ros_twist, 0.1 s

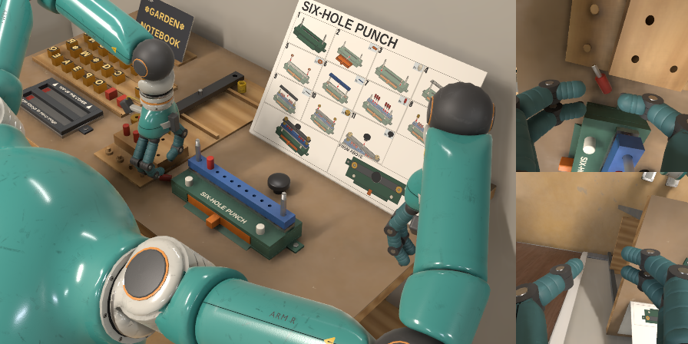R 381 -413 213, 0 0 -100, -25 97 0, 40, tips 0 -29 146, 12 28 146, -12 28 146. L 383 163 38, 0 0 -100, 98 21 0, 30, tips 0 24 130, 12 -23 131, -12 -23 130. Base. Camera -252 -721 909, 55 54 -64, 71 -71 1

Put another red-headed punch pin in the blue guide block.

right_twist: {linear: {x: 0.000, y: 0.000, z: 0.000}, angular: {x: 0.00, y: 0.00, z: 0.00}}
right_gripper: {position: 0.040}
right_thumb: {thumb_x: 0.000, thumb_y: 0.000, thumb_z: 0.000}
right_index: {index_x: 0.000, index_y: 0.000, index_z: 0.000}
right_middle: {middle_x: 0.000, middle_y: 0.000, middle_z: 0.000}
left_twist: {linear: {x: -0.006, y: -0.008, z: -0.063}, angular: {x: 0.00, y: 0.00, z: 0.00}}
left_gripper: {position: 0.029}
left_thumb: {thumb_x: 0.000, thumb_y: 0.000, thumb_z: 0.000}
left_index: {index_x: 0.000, index_y: 0.000, index_z: 0.000}
left_middle: {middle_x: 0.000, middle_y: 0.000, middle_z: 0.000}
cmd_vel: {linear: {x: 0.000, y: 0.000}, angular: {z: 0.00}}
